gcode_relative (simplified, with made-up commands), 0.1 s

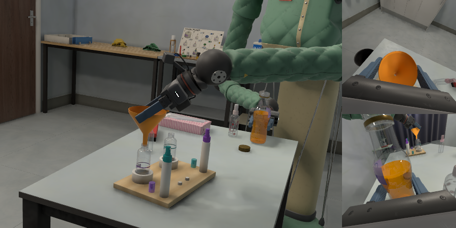R 443 74 73, 92 36 -14, 36 -93 0, 58. L 1051 73 201, 45 -62 -64, -81 -59 0, 88. Base. Camera 1727 756 449, -73 -64 -25, -67 73 9

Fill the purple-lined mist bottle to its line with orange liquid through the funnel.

T1 G91 G1 X0.7 Y0.8 Z5.5 A0.0 B0.0 C0.0 S53.8
T2 G91 G1 X-0.5 Y-0.3 Z-4.9 A0.0 B0.0 C0.0 S86.0
